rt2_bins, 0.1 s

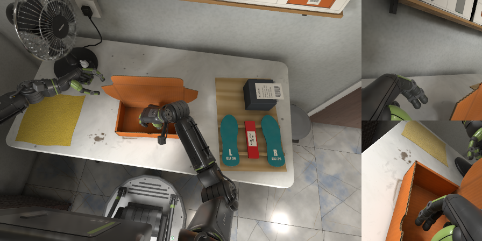R 422 -40 34, 0 1 -100, 18 98 1, 36, tips 15 21 124, 24 72 125, 6 73 125, -10 40 66, -21 39 59. L 527 184 130, 0 -83 -56, -97 14 -22, 42, tips 14 -18 124, 24 -75 125, 7 -75 125, -9 -41 66, -22 -39 59. Base. Camera 173 -187 809, 35 4 -94, 14 -99 1

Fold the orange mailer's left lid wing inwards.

0 128 128 128 128 128 128 158 128 128 128 128 128 128 128 128 128 128 128 128 128 128 128 133 121 126 120 134 137 143 128 128 128 128 128 128 128 128 128 128 128 128 128 128 128 128 128 128
